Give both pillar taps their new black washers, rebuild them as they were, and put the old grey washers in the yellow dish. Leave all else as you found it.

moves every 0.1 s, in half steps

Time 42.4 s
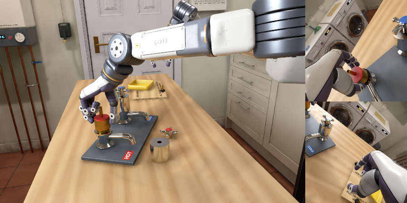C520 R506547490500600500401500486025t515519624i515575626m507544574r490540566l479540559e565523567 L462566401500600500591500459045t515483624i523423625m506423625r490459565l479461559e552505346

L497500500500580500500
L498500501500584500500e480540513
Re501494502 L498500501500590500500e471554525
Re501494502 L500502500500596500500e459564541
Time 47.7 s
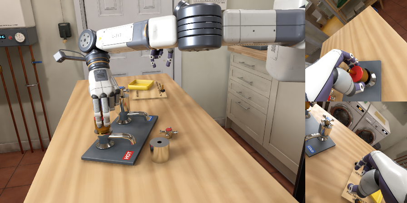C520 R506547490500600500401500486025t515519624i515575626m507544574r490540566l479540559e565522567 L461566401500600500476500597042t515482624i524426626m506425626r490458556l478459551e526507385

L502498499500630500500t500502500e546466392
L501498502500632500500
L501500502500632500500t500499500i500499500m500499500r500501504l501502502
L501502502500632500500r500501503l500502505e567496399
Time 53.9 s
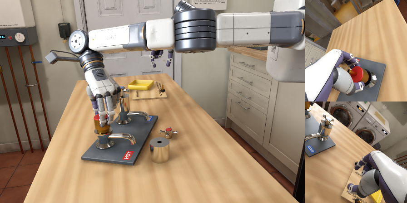C520 R506547490500600500401500486025t515519624i515575626m507544574r490540566l479540559e565523567 L462566400499600499443500582035t514479625i524429625m506429626r490457556l478459551e524510394

L500500503502566499500t500503500i500497500m500497500e512478443
L498500501500598497500t499505500i500496500m500496500
L501500502499618498500i500496500m500497500e533464407
L501500502500628500500i500498500
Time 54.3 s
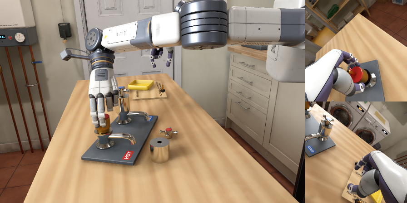C520 R506547490500600500401500486025t515519624i515575626m507544574r490540566l479540559e565523567 L461566400500600500496500600044t514484625i524424626m506424626r490457556l478459551e528505380

L504500502500632500500m500499500r500501501l500501501
L503500500502632499500t501500500r500500503e562486393
L503500500502632499500t501499500r500501504l500501504
L501500502500632500500r500503504
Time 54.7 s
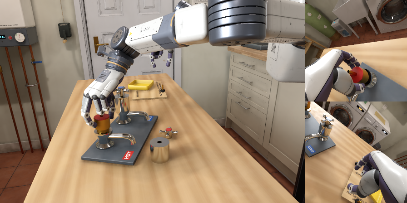C520 R506547490500600500401500486025t515519624i515575626m507544574r490540566l479540559e565523567 L462566401501600500575500567046t515484625i524424626m506423626r490458559l478460552e539502360

L501500502500630500500r500502505l501501506e567512419
L500500500501616502500r500501505e555504440
L499500498503602500500l501501504
L497498500503592500500r500500502
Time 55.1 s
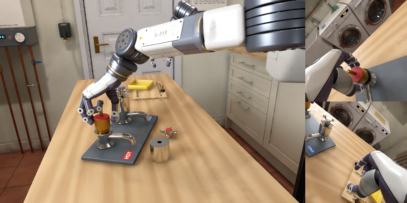C520 R506547490500600500401500486025t515519624i515575626m507544574r490540566l479540559e565523567 L462566401500600499600500493045t515484625i524424626m506423626r490460565l479461559e550503348

L497500500503584500500r500500501
L497500500501582502500r500500501
L499500498500580500500
Re500500500 L499498498500584500500e482538513
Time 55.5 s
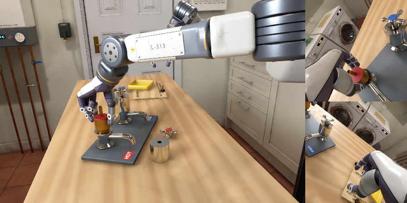C520 R506547490500600500401500486025t515519624i515575626m507544574r490540566l479540559e565523567 L462566401500600500582500442045t515484625i524424626m506423626r490460566l479461560e551507346

Re500498500 L498500501500590500500e471554525
Re500496500 L500502500500596500500e459564541
L500502500500610500500
L500502500500620500500
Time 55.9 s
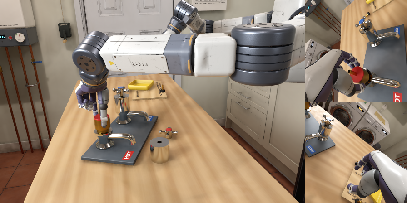C520 R506547490500600500401500486025t515519624i515575626m507544574r490540566l479540559e565522567 L462566400500600499532499405045t515484625i524424626m506423626r490460566l479461560e544517354

L500500503501614502500
L501500504500594500500
L501498502500558500500
hold
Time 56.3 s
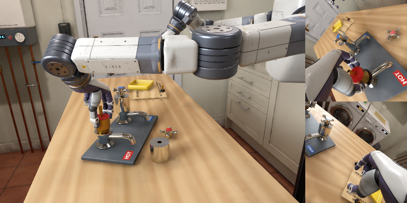C520 R506547491500600500401500486025t515519624i515575626m507544574r490540566l479540559e565522567 L462566401500600501471501404045t515484625i524424626m506423626r490460566l479461560e531518374

L500498497497506500500
hold
hold
Lt500494500i500506500m500506500
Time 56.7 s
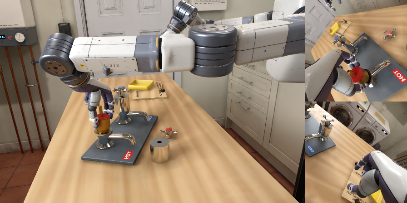C520 R506547490500600500401500486025t515519624i515575626m507544574r490540566l479540559e565522567 L462566401500600500468500405045t515484625i524424626m506423626r490460566l479461560e530517375

L498498501500496500500
L499498498500494500500t500499500i500506500m500506500
L500500500500488500500i500501500m500506500
L500500500500464500500t500495499i499503499m500503499e528496444
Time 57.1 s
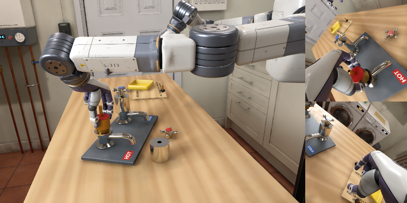C520 R506547490500600500401500486025t515519624i515575626m507544574r490540566l479540559e565522567 L462566401500600500472500404038t515482625i524429626m506429626r490460566l479461560e531517374

L499500498498434501500t501485497i499506498m500505497r500500498l500499498
L499500496500406500500t502477495i499510498m500508497r500500497l501500497
L500498497501388502500t502476494i498512497m500510496r500500497l501500497
L502498499501388502500r500500497l501500497
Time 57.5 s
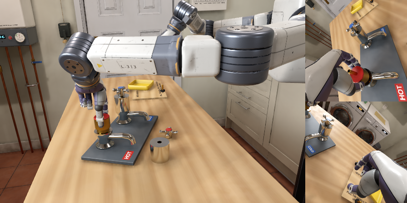C520 R506547490500600500401500486025t515519624i515575626m507544574r490540566l479540559e565522567 L462566401501600499526499403035t515479624i524429625m507430625r490460563l479461557e542517356

L501498502501396502500m499511496r500500497
L500498500501404502500r500500497l500500498e543474455
L500498500501408502500r500500497l500500498
L501498502501410502500
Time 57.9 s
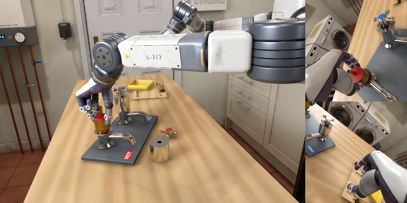C520 R506547490500600500401500486025t515519624i515575626m507544574r490540566l479540559e565523567 L462566401500600500579499439035t514479624i524429625m506430625r490460560l479461554e551513346

L501498502500410500500r500499497l500499498
L501498502500408500500
L501498502500404500500
L501498502500398500500t504479495r500499499l500499499
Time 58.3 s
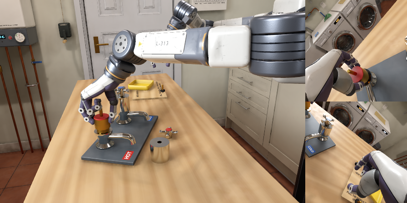C520 R506547490500600500401500486025t515519624i515575626m507544574r490540566l479540559e565522567 L462566401500600500600500495035t514479624i524429625m506429625r490459557l479460552e551512346

L500498503500384500500
L500498503499374498500
L500498503499368498500r499499499l500499499
L500498503499366498500
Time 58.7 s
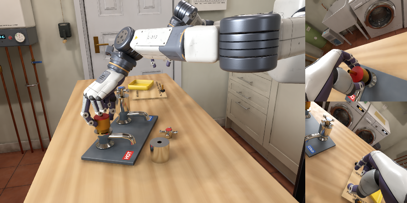C520 R506547490500600500401500486025t515519624i515575626m507544574r490540566l479540559e565522567 L462566400500600501573499568035t515479624i524429625m506430625r490458556l478459551e540512358

L500498503499368498500e431508610
L500500503498368497500e440500613
Re501502502 L501500504498366497500e446480621
Re500502500 L501500504498374497500e456468621
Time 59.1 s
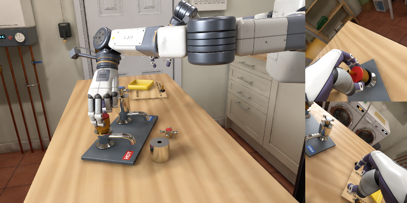C520 R506547490500600500401500486025t515519624i515575626m507544574r490540566l479540559e565522567 L462566400499600500496500600035t514479624i524429625m506430625r490458556l478458551e528512378

L500498503499390498500e468474610
L500498503502420499500
L500498503502456499500
hold
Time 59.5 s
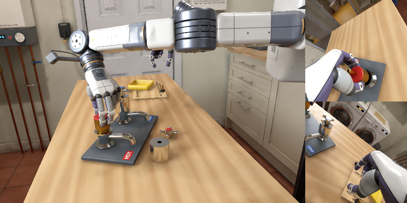C520 R506547490500600500401500486025t515519624i515575626m507544574r490540566l479540559e565522567 L462566400500600500443500582035t514479624i524429625m506430625r490458556l478458551e524510394

hold
hold
L500498503500502500500t502488498i499507499m500506498
L500498503502508499500t500499500i500501500m500501500
L500498503502534499500t500502500i500498500m500498500e505484471
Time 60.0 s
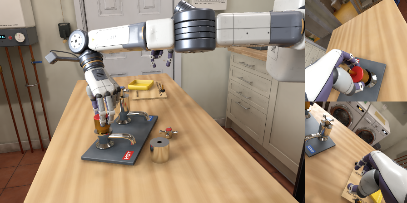C520 R506547490500600500401500486025t515519624i515575626m507544574r490540566l479540559e565522567 L462566400499600499444500583036t514480624i524428625m506429625r490458556l478458551e524510394

L500500503502566499500t500504500i500496500m500496500
L500500503500598500500t500504500i500496500m500496500e525462418
L500500500500618500500i500498500
L502500499500628500500
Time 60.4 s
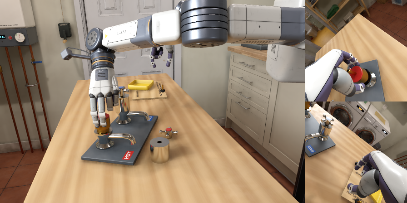C520 R506547490500600500401500486025t515519624i515575626m507544574r490540566l479540559e565523567 L461566401499600500497500600045t514484624i524424625m506424626r490458556l478458551e528504380

L503500500500632500500m500499500r500501502l500501501e552480393
L503500500500632500500t500499500r501503503
L501498502500632500500i500499500r500501505l501502505
L501500502500630500500m501500500r500500504l501501503e568506408
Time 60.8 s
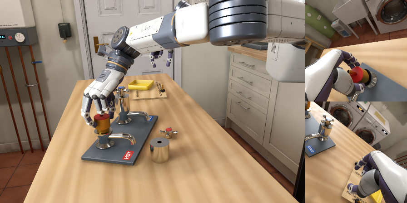C520 R506547490500600500401500486025t515519624i515575626m507544574r490540566l479540559e565522567 L462566401500600500575500566045t514484624i524424625m506423626r490460559l478459553e539502360

L501500502500628500500r500500503l501501506
L500500500500616500500r500499504e555502440
L499498498501600502500l500501504
L497498500503590500500r500500502l500500502
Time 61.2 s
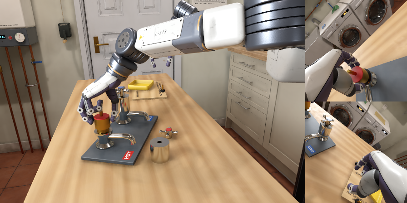C520 R506547490500600500401500486025t515519624i515575626m507544574r490540566l479540559e565522567 L462566401500600499600500494045t514483624i524423625m507423626r490459564l479461559e550502348

L497500500503584500500r500500502
L497500500502582499500
L499500498500580500500r500500501
L498500501500584500500e484536512
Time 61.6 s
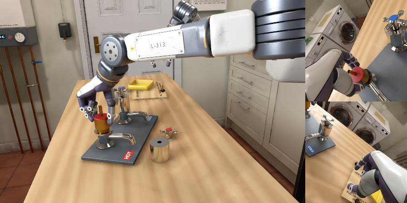C520 R506547490500600500401500486025t515519624i515575626m507544574r490540566l479540559e565522567 L462566401501600500582499443045t514483624i524423625m507423626r490459566l478461560e551506346

Re500500500 L498500501501588502500e473554523
L500500500500596500500e459564541
L499502498500608500500t501500500
L500504500500620500500
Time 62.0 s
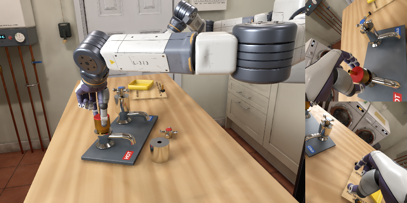C520 R506547490500600500401500486025t515519624i515575626m507544574r490540566l479540559e565523567 L462566400500600499534499406045t515483624i524423625m507423626r490459566l478461560e544516353

L500500503501614502500
L501500504500598500500
L501498502498562501500
L502498499497528500500
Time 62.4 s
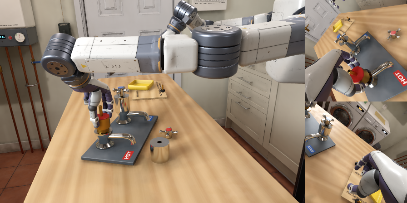C520 R506547491500600500401500486025t515519624i515575626m507544574r490540566l479540559e565523567 L462566401500600501471501404046t516484625i524423625m507423626r490459566l478461560e531517373

L500498497t499499500
hold
hold
Lt500495500i500505500m500506500
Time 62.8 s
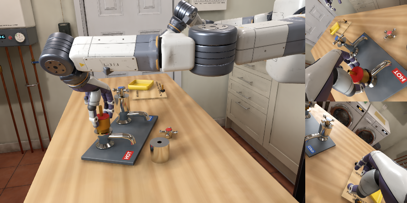C520 R506547490500600500401500486025t515519624i515575626m507544574r490540566l479540559e565523567 L462566401500600500468500405045t515483625i524423625m507423626r490459566l478461560e530517375

L500500500500498500500
L500500500500494500500t500500499i500505500m500506500
L500500500500488500500t500501500i500505500m500506500
L500500500500464500500i500503500m500501500e530498444
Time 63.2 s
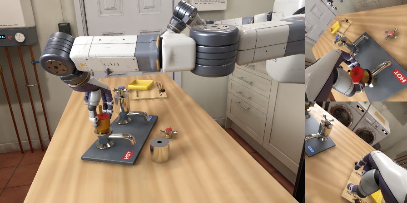C520 R506547490500600500401500486025t515519624i515575626m507544574r490540566l479540559e565523567 L462566401500600500471500404039t515483624i524429626m507429626r490459566l478461560e531517373

L499500498500434500500t501490499i499503499m500503498r500500499l501500499
L499500496500404500500t501481496i499506498m499506497r500500497l501500497
L500500497500386500500t502477495i498510497m499511496
L502498499501386502500i499511497r500500497l501500497e574484409
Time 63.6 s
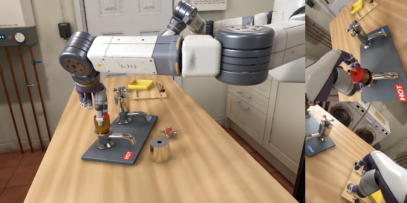C520 R506547490500600500401500486025t515519624i515575626m507544574r490540566l479540559e565522567 L462566401501600499526499403035t515480624i524429625m506430625r490459563l479461557e542517356

L500498500501396502500i499513497m500512496r500500497l500500498
L500498500501404502500l500500498
L500498500501408502500r500500497l500500498
L501498502501412502500
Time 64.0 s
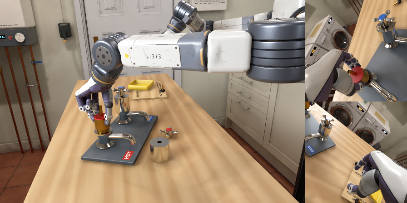C520 R506547490500600500401500486025t515519624i515575626m507544574r490540566l479540559e565522567 L462566401501600499580499439035t514480624i525430625m506430625r490460560l479460555e551513346

L501498502501412502500i498511497r500499497l500499498
L501498502500408500500
L501498502500404500500
L501498502498396501500r500499498l500499498
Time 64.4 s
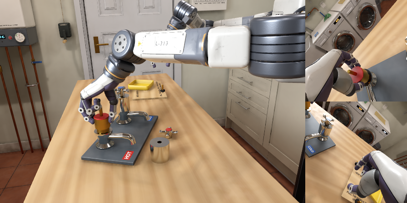C520 R506547490500600500401500486025t515519624i515575626m507544574r490540566l479540559e565522567 L462566401501600500600499495035t514480624i525430625m506430625r490459558l479460553e550512346

L501498502498384501500
L501498502500374500500e433496574
L500498503500368500500
L500498503497366500500
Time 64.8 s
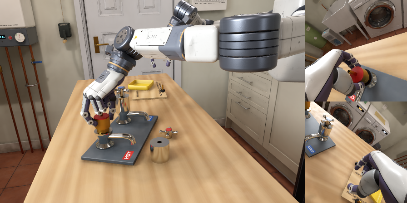C520 R506547490500600500401500486025t515519624i515575626m507544574r490540566l479540559e565522567 L462566400500600501574499568035t514480624i525430625m506430625r490458556l478459551e540512358

L500498503497366500500e431506610
L501498504499368498500e439500614
Re499498498 L501498504499368498500e448480617
Re501498502 L501496504499376498500e458466620
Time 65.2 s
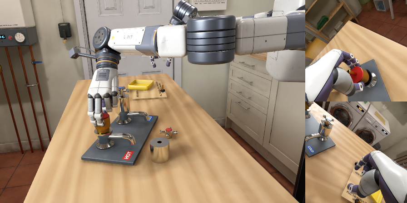C520 R506547490500600500401500486025t515519624i515575626m507544574r490540566l479540559e565522567 L462566400500600501495499600035t514480624i525430625m506430625r490458556l478459551e528511378

L501492504499392498500e468468610
L498490504500420500500e478484587
L498490504500456500500
L500494503500484500500
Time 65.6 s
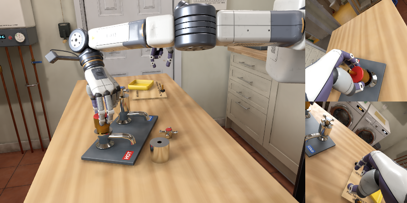C520 R506547490500600500401500486025t515519624i515575626m507544574r490540566l479540559e565522567 L462565401500600500443500582035t515480624i524430625m506430625r490458556l478459551e524508394

hold
hold
hold
L500474500e501478502
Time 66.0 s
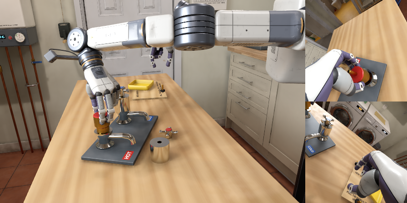C520 R506547490500600500401500486025t515519624i515575626m507544574r490540566l479540559e565522567 L462565401500600500442500582035t515480624i524430625m506430625r490458556l478459551e524508395

L500450497500504500500e505458496
L499446483500528500500e511444469
L501464462500556500500e522448430
L500492437500580500500
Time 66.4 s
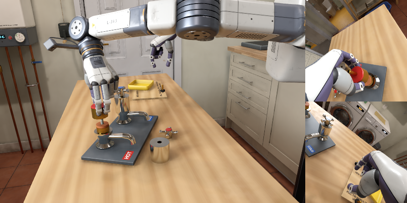C520 R506547491500600500401500486025t515519624i515575626m507544574r490540566l479540559e565522567 L462557398500600500457500590035t515480624i524430625m506430625r490458556l478459551e526499390

L499516420500594500500
L500536417500602500500
L500542417500606500500e569498372
L500548424501608502500e578508378
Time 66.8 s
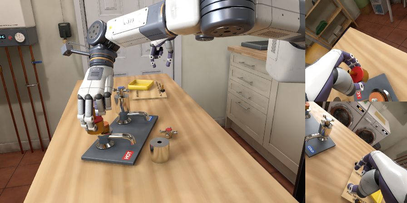C520 R506547490500600500401500486025t515519624i515575626m507544574r490540566l479540559e565522567 L461562382500600500520500598035t515480624i524430625m506430625r490458556l478459551e536497366

L499554426501608502500
L500560430501608502500
L499564436500604500500
L501562452498594501500
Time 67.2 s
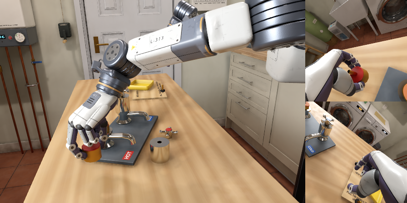C520 R506547490500600500401500486025t515519624i515575626m507544574r490540566l479540559e565522567 L461573369501600500580499561035t515480624i524430625m506430625r490458556l478459551e552502346

L499556468500576503500
L498546484500546503500
L498534494501518502500
L500520500
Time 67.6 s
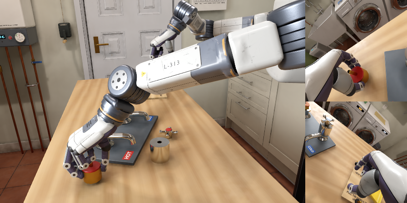C520 R506547490500600500401500486025t515519624i515575626m507544574r490540566l479540559e565522567 L461583365500600500596500529035t515480624i524430625m506430625r490458556l478459551e557507341

hold
L499500498
hold
hold
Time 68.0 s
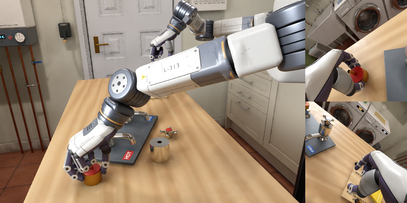C520 R506547490500600500401500486025t515519624i515575626m507544574r490540566l479540559e565522567 L461584365500600500596500529035t515480624i524430625m506430625r490458556l478459551e557508341

Lt501489498i499506499m500506498
L500500500500498500500t500501500i500501500m500501500
Lt500502500i500498500m500498500
L500494500t500504500i500496500m500496500
L500472500t500508500i500490500m500488500r500501502l500501501
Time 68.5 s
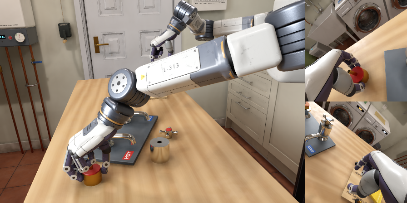C520 R506547490500600500401500486025t515519624i515575626m507544574r490540566l479540559e565522567 L461584365500600500595500530040t515483624i525427625m506428625r490458556l478459551e557508341

L500446500500502500500i499491500r500501506l501503503
L500428500t500504500m500493500r500500505l501502505
L501422504t499500500r500501503
L503430523500506500500t500499500r500500502l500500502
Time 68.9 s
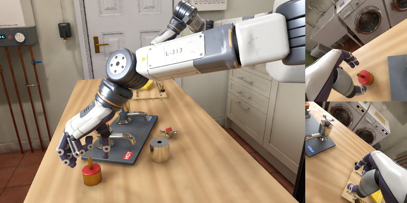C520 R506547490500600500401500486025t515519624i515575626m507544574r490540566l479540559e565522567 L461572365500600500596500529056t515489624i524419625m506418625r491459561l479461555e560505339

L502442549500512500500l500500502
L500458583500518500500r500500502
L500466608500520500500l500500502e471476525
L500478623500522500500r499500502
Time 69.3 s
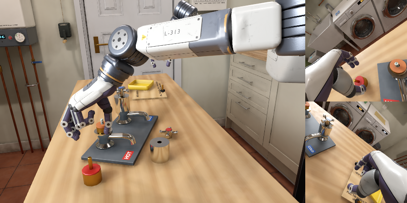C520 R506547490500600500401500486025t515519624i515575626m507544574r490540566l479540559e565522567 L461562379500600500598500519055t515488624i524419625m506418625r491459564l479461557e557503342

L501484620500520500500r499500502l500500502
L502494602500518500500
L501502577502514499500
L501504542502508499500r500500501
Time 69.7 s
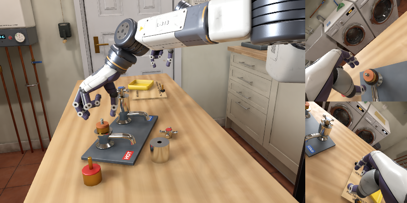C520 R506547491500600500401500486025t515519624i515575626m507544574r490540566l479540559e565522567 L462561399500600500600500507055t515488624i524419625m506418625r490459565l478461559e550500348

hold
hold
hold
L499512498t500495500i500505500m500505500
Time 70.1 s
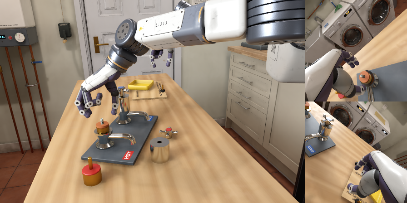C520 R506547490500600500401500486025t515519624i515575626m507544574r490540566l479540559e565522567 L462561401500600500600500506055t515488624i524419625m506418625r490459566l478461559e550500348

L499524498
L500538500t500495500i500505500m500505500
L500542500t500496500i500504500m500505500e494506505
L498536501t500496500i500504500m500505500
